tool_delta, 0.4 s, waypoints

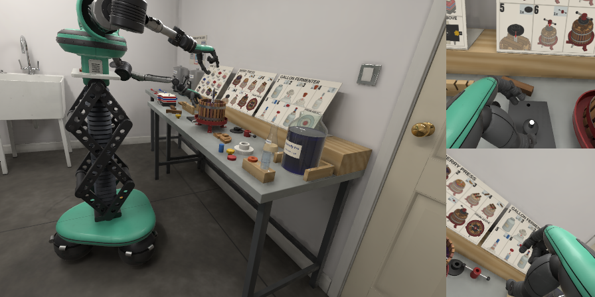R -52 37 1201, 44 86 25, 75 -51 42, 32, tips 15 14 124, 15 79 125, 6 44 74, -10 40 66, -22 39 59. L -137 305 1619, 46 78 -42, -67 1 -74, 58, tips 15 -10 125, 23 -83 126, 6 -83 125, -10 -40 66, -21 -39 60. Base. Camera 1184, 4 35 94, 99 -10 0

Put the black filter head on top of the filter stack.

R500500500500500500499t500499500i500501500m500500500r500500500l500500499 L504500526497500503500t500500500i500500500m500500500r500500500l500500500 B500500500
